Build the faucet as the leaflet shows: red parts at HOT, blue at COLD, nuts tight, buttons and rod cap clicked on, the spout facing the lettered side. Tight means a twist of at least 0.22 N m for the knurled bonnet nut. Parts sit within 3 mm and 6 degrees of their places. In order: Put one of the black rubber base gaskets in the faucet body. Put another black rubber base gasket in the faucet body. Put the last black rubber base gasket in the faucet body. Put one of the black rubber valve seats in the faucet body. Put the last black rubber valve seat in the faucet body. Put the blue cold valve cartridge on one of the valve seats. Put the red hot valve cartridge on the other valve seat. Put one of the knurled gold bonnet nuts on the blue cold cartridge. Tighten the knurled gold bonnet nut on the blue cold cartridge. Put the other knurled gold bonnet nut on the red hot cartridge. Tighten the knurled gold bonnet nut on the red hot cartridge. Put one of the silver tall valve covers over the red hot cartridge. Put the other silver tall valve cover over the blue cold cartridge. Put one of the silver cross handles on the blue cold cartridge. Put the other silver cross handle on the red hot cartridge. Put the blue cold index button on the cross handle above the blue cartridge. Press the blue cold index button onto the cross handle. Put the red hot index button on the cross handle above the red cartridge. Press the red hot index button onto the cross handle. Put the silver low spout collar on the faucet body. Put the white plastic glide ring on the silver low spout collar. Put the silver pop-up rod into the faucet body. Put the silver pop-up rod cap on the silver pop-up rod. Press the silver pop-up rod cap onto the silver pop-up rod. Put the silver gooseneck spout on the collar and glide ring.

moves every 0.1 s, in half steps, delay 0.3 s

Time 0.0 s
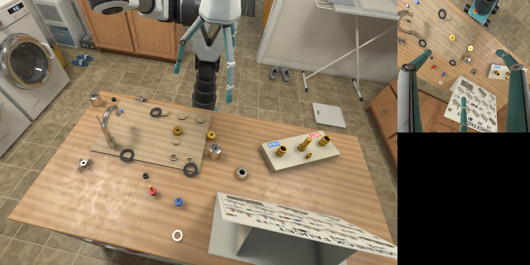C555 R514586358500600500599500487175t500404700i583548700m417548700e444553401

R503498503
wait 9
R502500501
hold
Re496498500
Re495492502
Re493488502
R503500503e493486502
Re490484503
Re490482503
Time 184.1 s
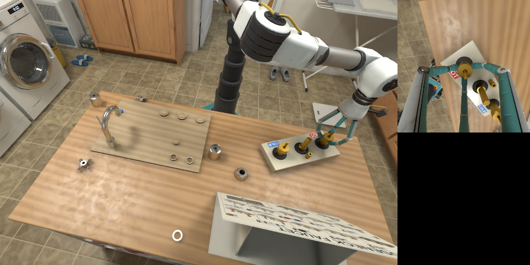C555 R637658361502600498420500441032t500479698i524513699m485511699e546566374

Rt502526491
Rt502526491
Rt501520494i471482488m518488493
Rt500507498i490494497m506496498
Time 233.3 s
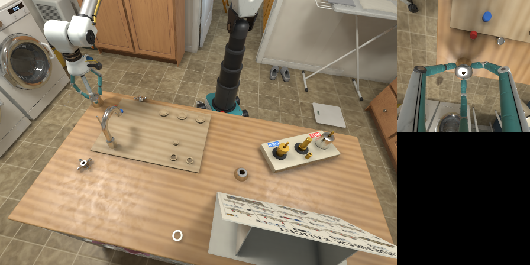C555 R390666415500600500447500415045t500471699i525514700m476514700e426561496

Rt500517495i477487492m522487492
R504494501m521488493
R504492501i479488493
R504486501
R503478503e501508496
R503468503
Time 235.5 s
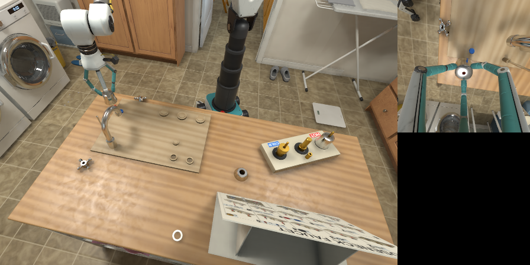C555 R414654407500600500447500415041t500473698i523514699m477514699e426560498

R644478455
R644478455
R643478456m521489493
R643478456500500500500
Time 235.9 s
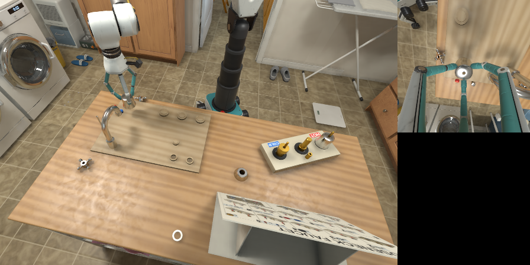C555 R436651399500600500447500415041t500473698i523514699m477514699e427560491

R641478456
R643478456
R643480456
R643478456
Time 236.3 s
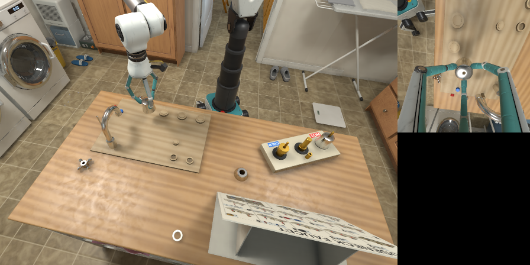C555 R459648392499600500447500415041t500473698i523514699m477514699e430559479

R641478456e552490404
R641478456e559488403
R643478456e568486402
R643478456e573486404
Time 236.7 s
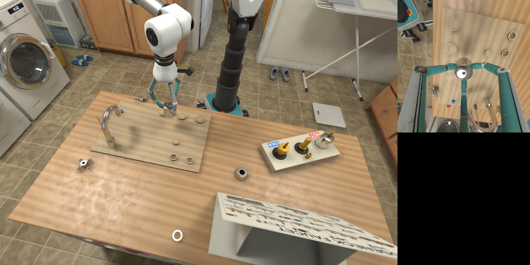C555 R482645384499600501447500415041t500473698i523514699m477514699e436559465

R643478456
R641476456498500499500
R643478456
R641478456
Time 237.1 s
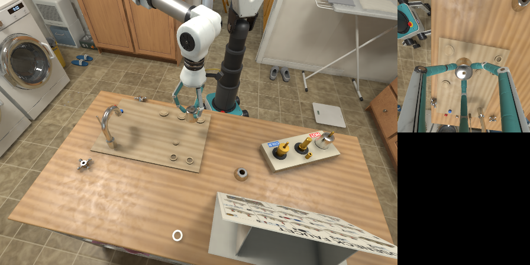C555 R504642376499600501447500415041t500473698i523514699m477514699e446557449

R643478456t500514497i478488493e604490420
R643478456e610488425
R643478456e616488431
R641478456
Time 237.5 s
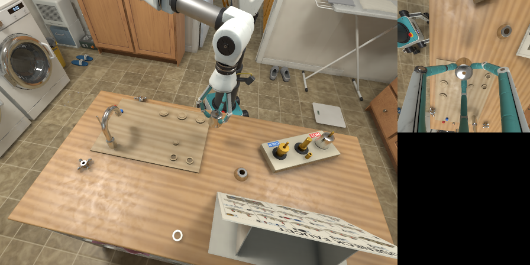C555 R527639368499600501447500415041t500473698i523514699m477514699e460555434

R641478458
R641478458497500501500
R642478458
R642480458e647496464
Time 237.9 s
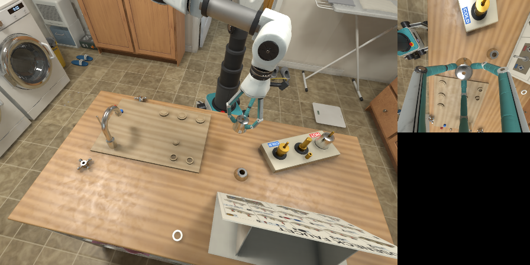C555 R549636360499600501447500415041t500473699i523514699m477514699e479553422

R641478458
R631480460
R602494469
R569510482
